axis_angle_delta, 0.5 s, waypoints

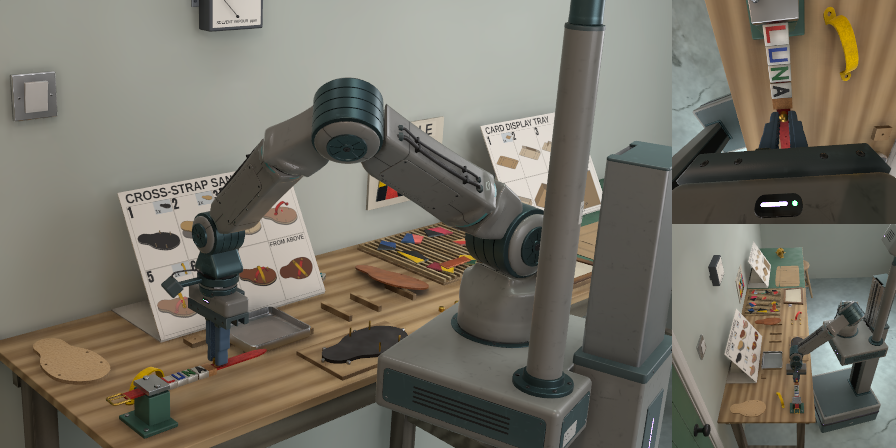R 463 249 83, 0 1 -100, 97 -25 0, 12. Base. Camera -523 1420 837, 51 -80 -32, -83 -55 4

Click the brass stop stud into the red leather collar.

position: 0.0 0.0 -0.5; gripper: 0.0
